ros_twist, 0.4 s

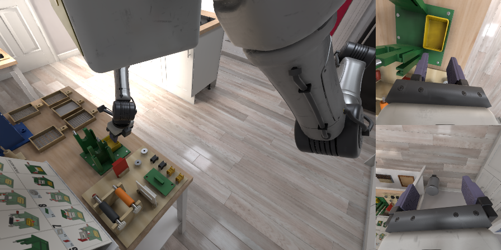R 575 -235 314, 3 7 -100, 52 -85 -4, 94. L -47 212 94, -24 28 -93, 94 32 -15, 42. Base. Camera -110 -393 721, 41 56 -72, 82 -57 3

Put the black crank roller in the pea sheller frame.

right_twist: {linear: {x: 0.000, y: 0.000, z: 0.000}, angular: {x: 0.00, y: 0.00, z: 0.00}}
right_gripper: {position: 0.094}
left_twist: {linear: {x: -0.066, y: -0.192, z: 0.079}, angular: {x: -0.07, y: 0.04, z: 0.01}}
left_gripper: {position: 0.042}
cmd_vel: {linear: {x: 0.000, y: 0.000}, angular: {z: 0.000}}
